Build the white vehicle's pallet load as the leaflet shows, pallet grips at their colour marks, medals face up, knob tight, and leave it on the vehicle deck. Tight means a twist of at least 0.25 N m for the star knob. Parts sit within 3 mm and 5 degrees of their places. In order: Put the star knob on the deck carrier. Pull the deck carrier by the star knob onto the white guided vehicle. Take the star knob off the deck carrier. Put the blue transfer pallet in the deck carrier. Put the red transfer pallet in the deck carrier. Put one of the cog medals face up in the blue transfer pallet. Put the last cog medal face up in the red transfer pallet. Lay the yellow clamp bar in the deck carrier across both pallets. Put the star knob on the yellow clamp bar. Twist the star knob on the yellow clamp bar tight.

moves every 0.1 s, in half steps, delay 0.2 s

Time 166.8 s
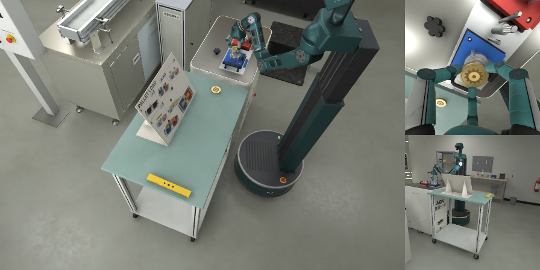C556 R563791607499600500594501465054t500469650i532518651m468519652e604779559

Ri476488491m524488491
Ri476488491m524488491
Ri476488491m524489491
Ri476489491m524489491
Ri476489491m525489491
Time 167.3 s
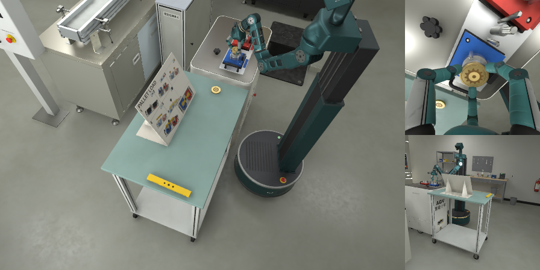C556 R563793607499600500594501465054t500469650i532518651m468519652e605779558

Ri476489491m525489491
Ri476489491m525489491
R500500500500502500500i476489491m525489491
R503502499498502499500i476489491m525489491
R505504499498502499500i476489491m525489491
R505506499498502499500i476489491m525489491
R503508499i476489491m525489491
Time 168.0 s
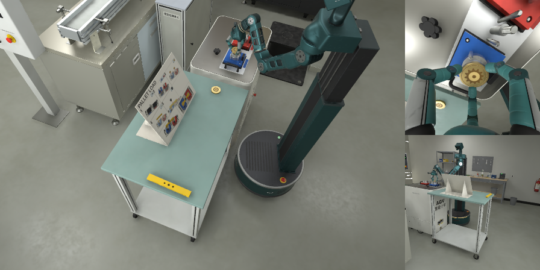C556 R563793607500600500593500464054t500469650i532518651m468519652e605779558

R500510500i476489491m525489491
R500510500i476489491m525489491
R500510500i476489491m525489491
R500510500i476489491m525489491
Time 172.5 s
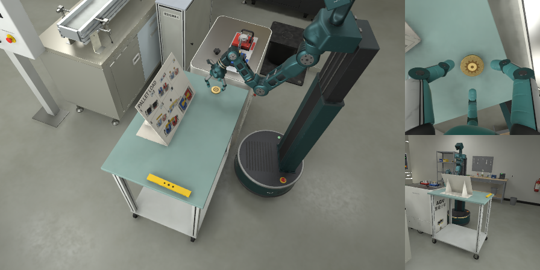C556 R532807540500600500598500517079t500452653i541524652m459524653e596791524

R492536498498498499500
R497534498
R498532499499500502500
R500528500
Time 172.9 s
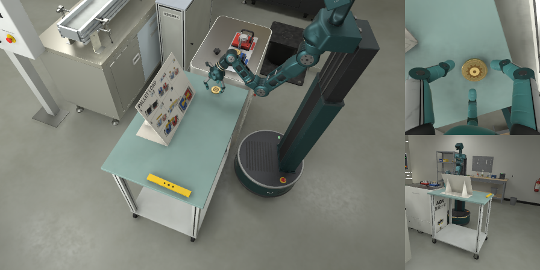C556 R530813540501600500598499518079t500453653i541524652m459524653e597792523

R502516501
hold
R500504500t500503500i498499500m502499500
Rt500509500i493496500m507496500
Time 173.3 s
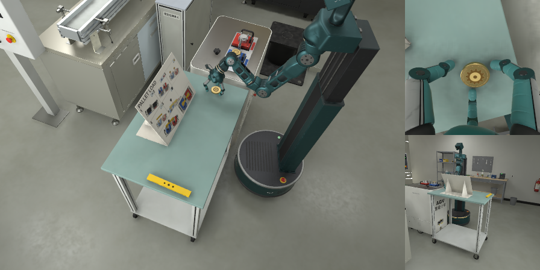C556 R530817540500600500598500518079t500453653i541524652m459524652e600793522

Rt500512500i490494500m510494500
Rt500511500i490494500m510494500
Rt500506500i491495500m509495500
Rt500501500i499500500m501500500
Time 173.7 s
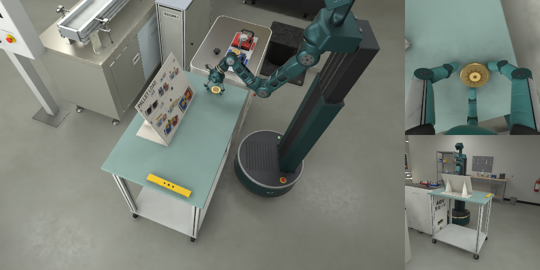C556 R530817540500600500598500518064t500462653i536521652m464521652e600793522

Rt500504498i494496498m507496498
Rt500511496i485491495m515491495
Rt500518494i476486491m524486491
Rt500517494i475486490m525485490
hold
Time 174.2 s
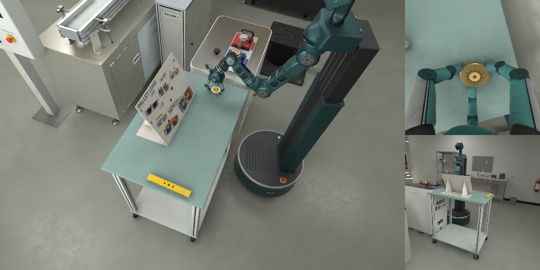C556 R530817540500600500598500518057t500468652i533519652m466519652e600793522

Rt500515494
Rm524486491
Ri477487491
hold
R500498500
R500478500
R501454503
R507438520502502504500
R518436543505504508500
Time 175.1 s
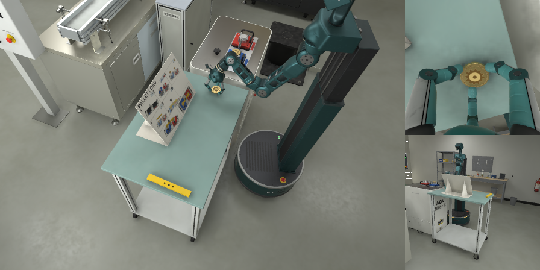C556 R530814540500600500598500518053t500470651i532519652m467519652e600793523

R531444572508508514500
R539452591511512516500
R545456601511512516500
R544456603512512514500
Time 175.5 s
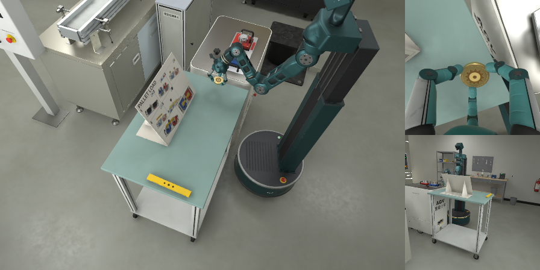C556 R534803550493600504599507514053t500470651i532519652m467519652e598791527

R544458603511512513500
R544458603510512511500
R544458603509512508500t500514495i476488491m524487491
R544460603509512505500i476488491m524487491
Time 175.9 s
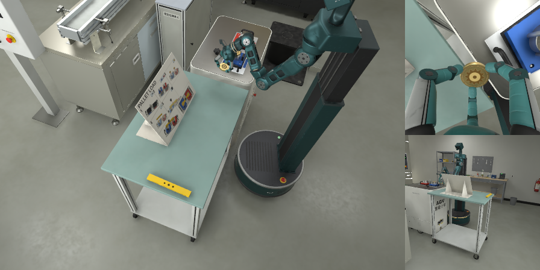C556 R542795569484598512599515507053t500470651i532519652m467519652e602791535

R544462603507514504500i476488491m524487491
R543462604508514502500i476488491m524487491
R544464603504514500500i476488491m524488491
R544466605503514499500i476488491m524488491
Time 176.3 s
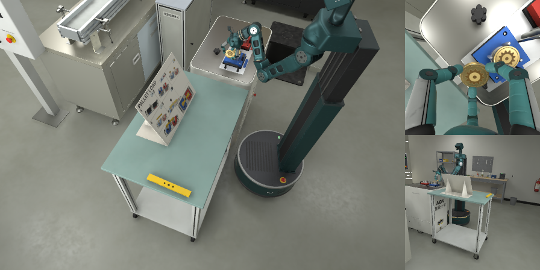C556 R551787590481596519598520499053t500470651i532519652m467519652e605787547

R544470605499514497500i476488491m524488491
R545472608498514496500i476489491m524488491
R545478608494514494500i476489491m525488491
R545484608491514492500i476489491m525488491
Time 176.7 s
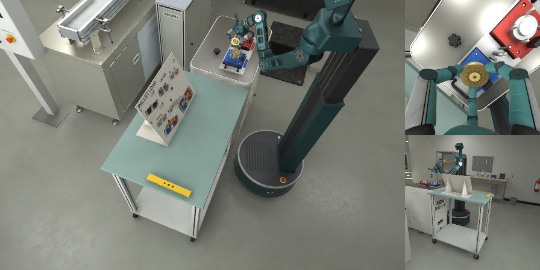C556 R562780614484596521598519489053t500470651i532519652m467519652e607779560

R546496607487514490500i476489491m525488491
R546510607483516490500i476489491m525488491
R542534597481516489500i476489491m525488491
R538550585481516489500i476489491m525488491
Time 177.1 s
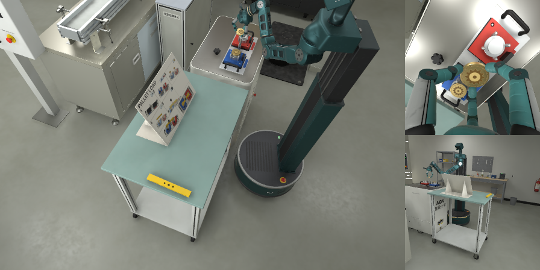C556 R572778636491599514597512478053t500470651i532519652m467519652e610767574

R528556559485512491500i476489491m525488491
R518550536490510494500i476489491m525488491
R507538516i476489491m524488491
R501522503499502497500i476489491m524488491
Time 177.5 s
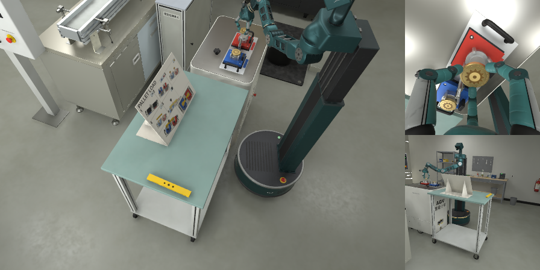C556 R579788651499600501595501468053t500470651i532519652m467519652e613752584

R498508499i476489491m525488491
Ri476489491m525488491
Ri476489491m525489491
Ri476490491m525489491
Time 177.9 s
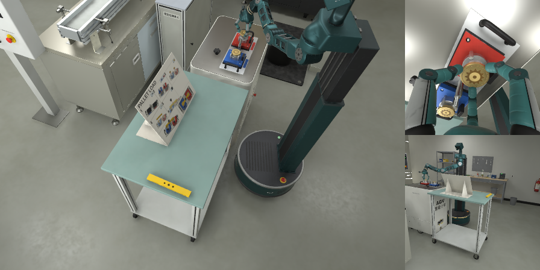C556 R580793653500600500594499466053t500470651i532519652m467519652e613750585

Ri476490491m525489491
Ri476490491m525489491
Ri476490491m525489491
Ri476490491m525489491
Ri476490491m525489491
R503502499i476490491m525489491
R504506498i476490491m525489491
R504508498499500502500i476490491m525489491
R501508498i476490491m525489491
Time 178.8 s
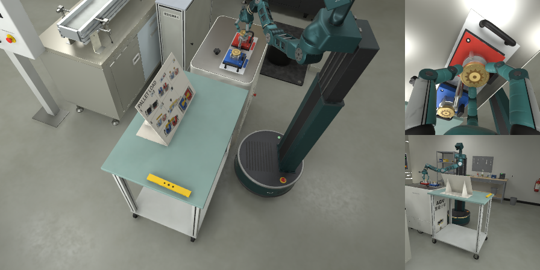C556 R580793653500600500594500466053t500470651i532519652m467519652e613750585

R501510498i476490491m525489491
R501510498i475490491m525489491
R500510500i475490491m525489491
R500508500i475490491m525489491
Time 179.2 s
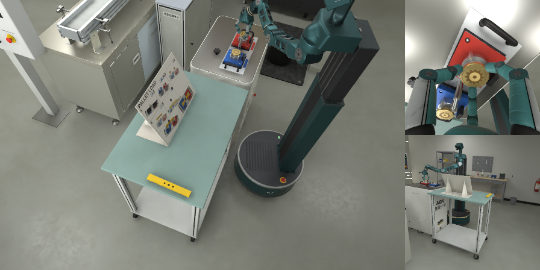C556 R580795652500600499594500466053t500470651i532519652m467519652e614751584

R500508500i475490491m525489491
R501508498i475490491m525489491
Ri475491491m525489491
Ri475491491m525489491
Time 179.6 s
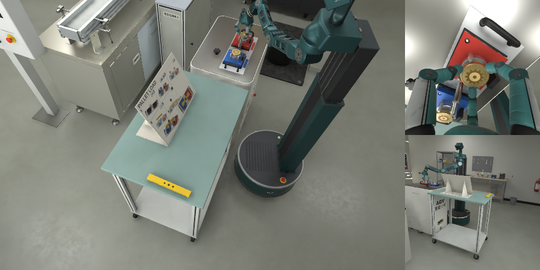C556 R580797653500600500594500466053t500470651i532519652m467519652e614752584

Ri475491491m525489491
Ri475491491m525489491
R501504498t500510496i481493494m519492494
R500502500t500504499i493497499m507497499
R500500500t500499500i501500500m499500500
Rt500499500
R501500498t500498500i501501500m499501500
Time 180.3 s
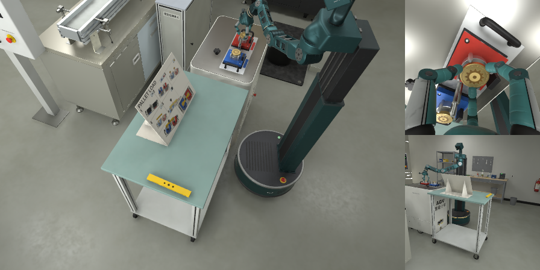C556 R580797653500600500594500466055t500469651i533519652m467519652e614752584

Rt500498500i502501500m498501500
Rt500492500i505503500m495503500
Rt500488500i507504500m494503500
Rt500491500i505503500m497502500
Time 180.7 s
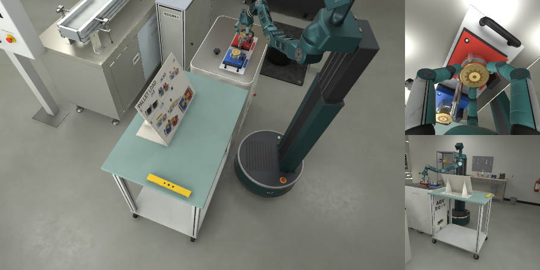C556 R580797652500600500594500466059t500467652i534520652m465520652e614752584

Rt500495500i501501500m500500501
R499496502t500499501m501499500
R499476502t500499501
R500456500502500501500
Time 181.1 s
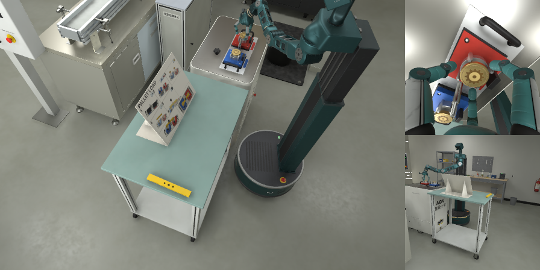C556 R580797652500600499594500466073t500456652i540523652m461523653e614752584

R505446496508500502500
R515448490516498505500t500503500i498499500m502499500
R526458483525498508500i497498500m503498500
R537464478532496509500t500509498i489494498m511493498
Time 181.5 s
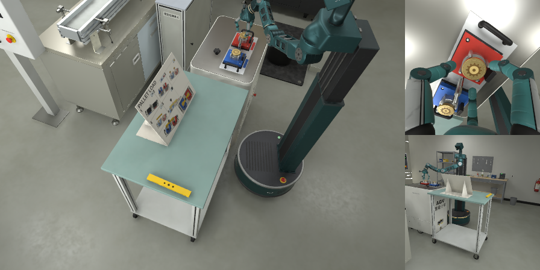C556 R581789652499600503594502466072t500456652i539523652m462522652e614752584

R549464469533496508500t500501500i499500500m501500500
R558458465529494506500i500500501
R552464468523496504500
R539472477515496502500
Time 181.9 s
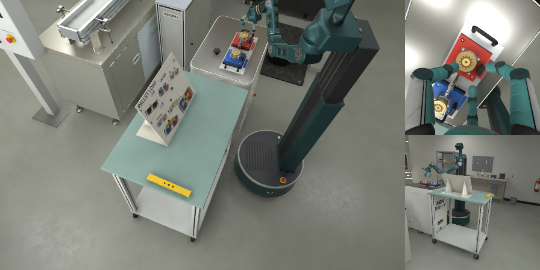C556 R589780648492596525594515471060t500461652i534519651m468519652e619766577

R519486488
R507496497
R500502500
R500500500
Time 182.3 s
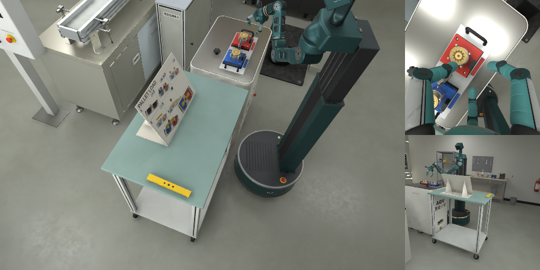C556 R595775644490594534595519475066t500459652i536521653m464521652e624772573

hold
B500500504
B500500511
B500500521
B500500530
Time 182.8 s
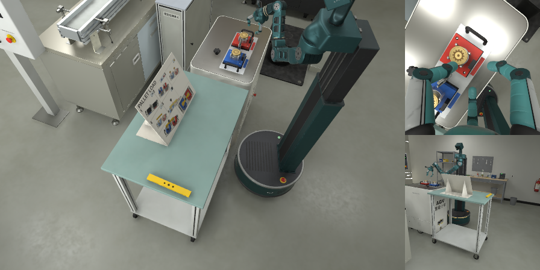C556 R595776644491594534595519474066t500459652i536521653m464521652e624771573

R497500498 B500500538
B500500545
B500500553
B500500560
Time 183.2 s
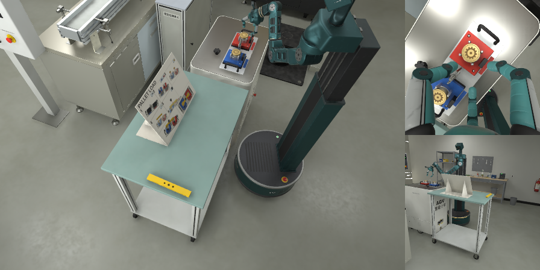C556 R585776639488594533597519482066t500459652i536521653m464521652e619771571

B500500566
R498500499 B500500571
B500500576
B500500580
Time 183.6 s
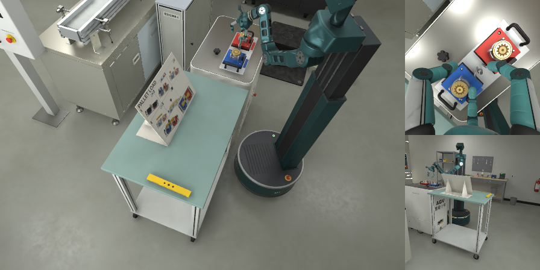C556 R564776626483594530598519498066t500459652i536521653m464521652e609771564

B500500584
R501498498 B500500586
B500500588
B500500589
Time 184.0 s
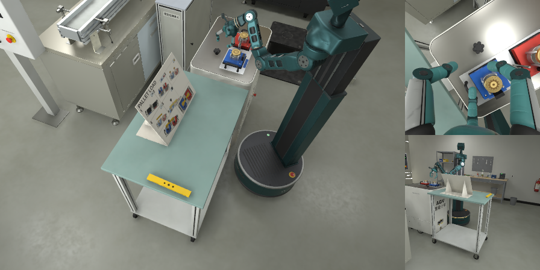C556 R540776602477594526596519520066t500459652i536521653m464521652e598771553

B500500589
B500500588
B500500586
R500500500 B500500583
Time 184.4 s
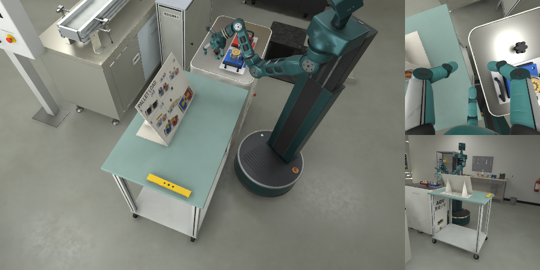C556 R520776571471594519588519543066t500459652i536521653m464521652e588771538

B500500579
B500500575
B500500571
B500500565
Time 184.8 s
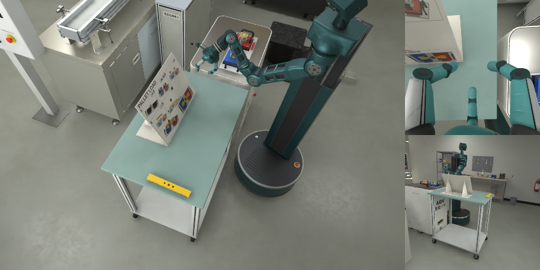C556 R509776538467594512576518563066t500459652i536521653m464521652e583771521

B500500557
B500500550
R501500503 B500500543
B500500535
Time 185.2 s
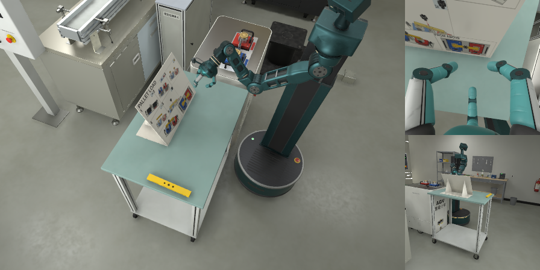C556 R506776513466594506564518575066t500459652i536521653m464521652e582771508

B500500527
B500500518
R499500502 B500500510
B503500503
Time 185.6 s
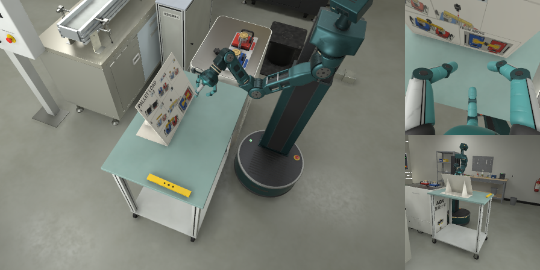C556 R506776496465594502555519582066t500459652i536521653m464521652e582771500

B510500500
R500500500 B521500500
B533500500
B543500501
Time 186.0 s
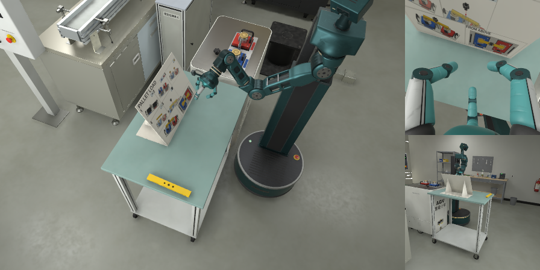C556 R506776492465594501553519583066t500459652i536521653m464521652e582771498

B552500502
B559500502
B565500502
B569500503
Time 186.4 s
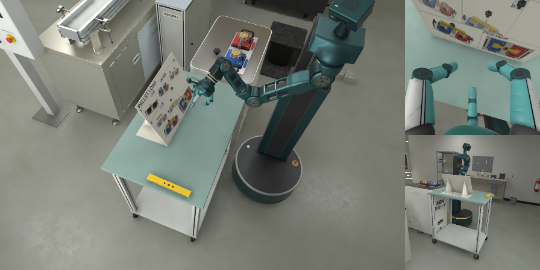C556 R500776476465594501552519583066t500459652i536521653m464521652e576771483

B572500503
B573500503
B571500503
B568500503
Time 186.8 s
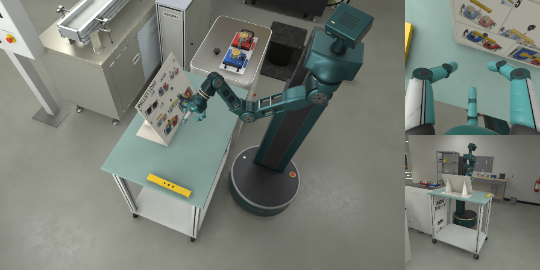C556 R490776449465594501552519583066t500459652i536521653m464521652e566771456

B563500503
B557500502
B548500502
B540500501
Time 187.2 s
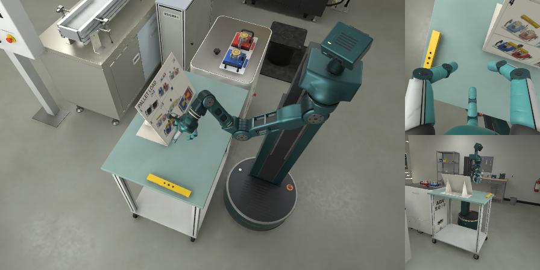C556 R480776421465594501551518584066t500459652i536521653m464521652e556771430

B529500501
B518500501
hold
hold
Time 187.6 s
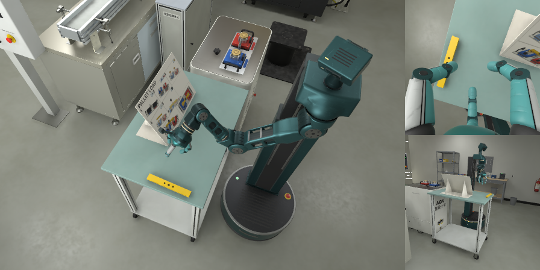C556 R474776405465594501551518584066t500459652i536521653m464521652e550771413

hold
hold
hold
R499504495
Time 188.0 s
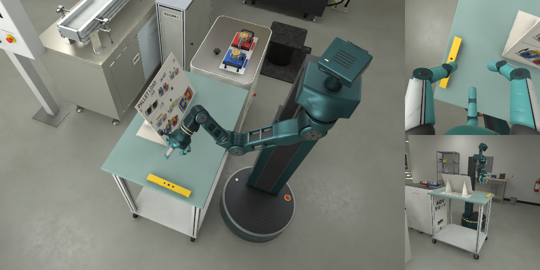C556 R474776403465594500551519584066t500459652i536521653m464521652e549771412

R498518485499498497500
R498536473499494495500
R493560456498490492500
R490574443498488492500
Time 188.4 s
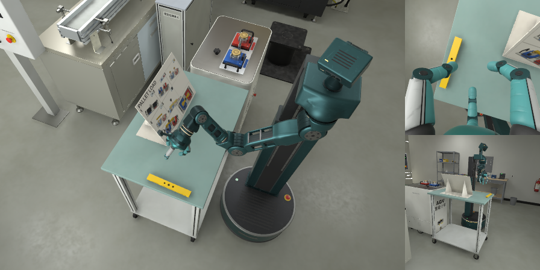C556 R474776403465594500551519584066t500459652i536521653m464521652e550772411

R488584435497486486500
R489586436494484483500
R490576443491486476500
R491562453490488473500
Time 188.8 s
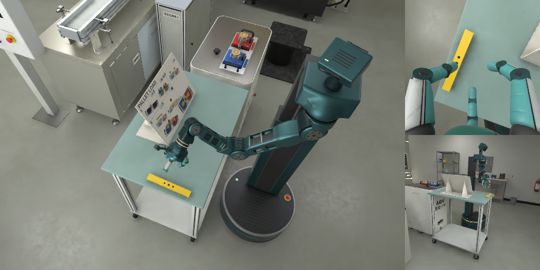C556 R472791391473596496545516588066t500459652i536521653m464521652e551774406

R492542467493490477500
R497528477496494484500
R500512488498498492500
R500504496
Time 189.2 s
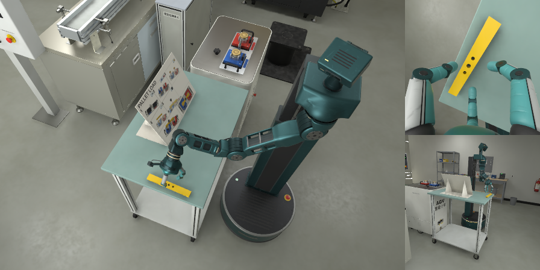C556 R470805381491599489540514591066t500459652i536521653m464521652e546768403

hold
hold
hold
R501514503500498500500t500501500i499500500
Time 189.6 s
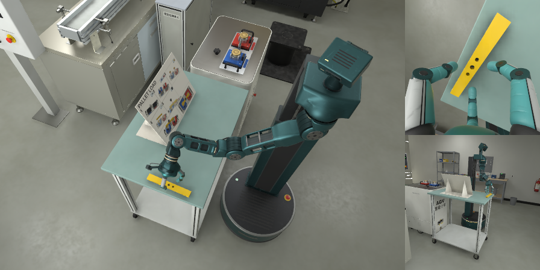C556 R470806380495599488539514591066t500459652i536521653m464521652e545766403

R501526503t500504499i495497499m505497499
R501536503t500502500i498499500m502499500
R500534500i498499500m502499500
R500532500t500505499i494497498m505497499
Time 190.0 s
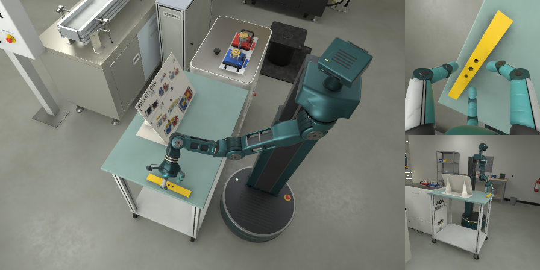C556 R470810380495599488538514591062t500461652i534519652m466520652e545767403

R500526500t500501500i498499500m501499500
R500516500t500504499i494497499m505497499
Rt500499501i502501501m499501501
hold
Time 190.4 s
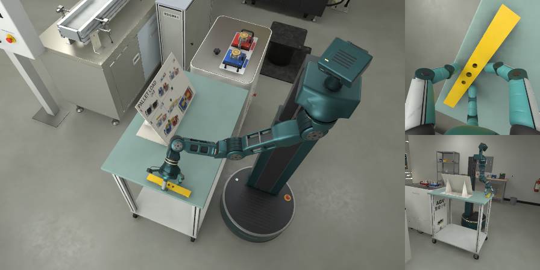C556 R470816380495599487538514591055t500464652i530517652m469518652e546767403

Rt500501501i499500501m500500501
Rt500507500i493496500m506497500
Rt500512500i491495500m510494500
Rt500504499i496498499m505497499
Rt500506498i492496497m508495497
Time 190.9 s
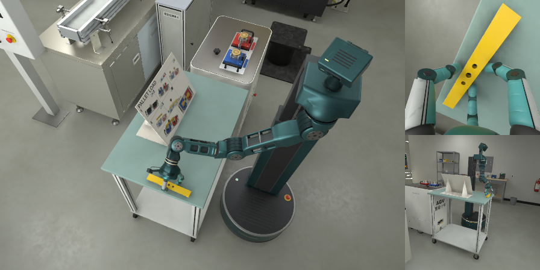C556 R470816380495599488538514591052t500466653i529517652m470517652e546768403

Rt500508497i490494496m510494496
hold
Rt500509497i491495497
hold
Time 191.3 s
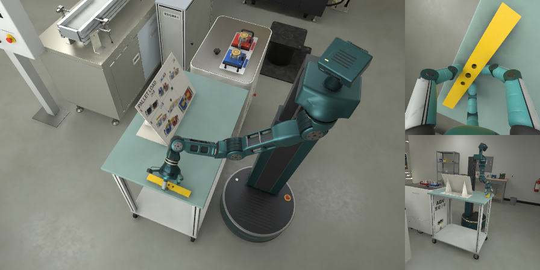C556 R470816380495599488538514591037t500470652i522513651m478513651e546768403

Rt500510497
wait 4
R499498497
hold
hold
hold
R502476501
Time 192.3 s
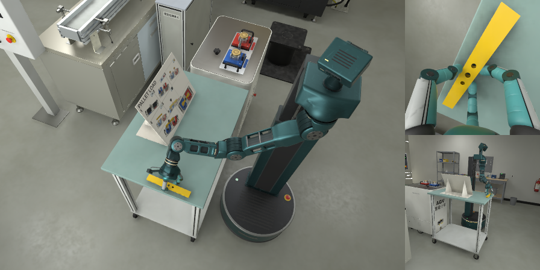C556 R470816380495599487538514591035t500470653i520512651m480512651e546768403

R501452503499500502500
R501434510500504507500
R505430519502510513500
R509432531504518521500
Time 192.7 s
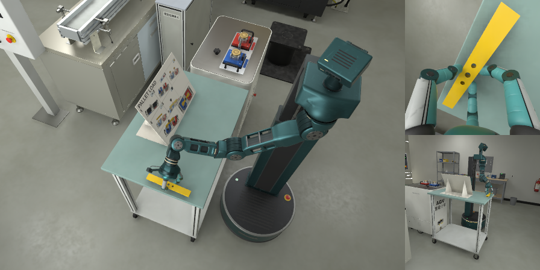C556 R470812380494599487538514591035t500469653i520512651m480512651e546767403

R510434541505524526500
R512428554504528525500
R512416563502532520500
R511412567499532513500
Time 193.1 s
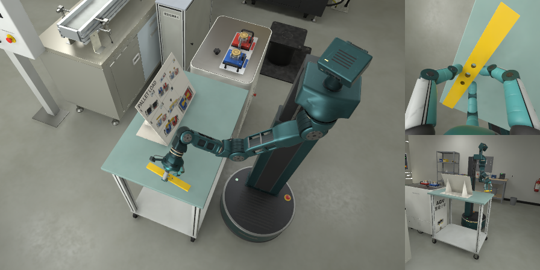C556 R471800385483598490545517588035t500469653i520511651m480512651e551773405

R511418564498532511500
R508434549498524508500
R506454534500516504500
R504476516499508502500
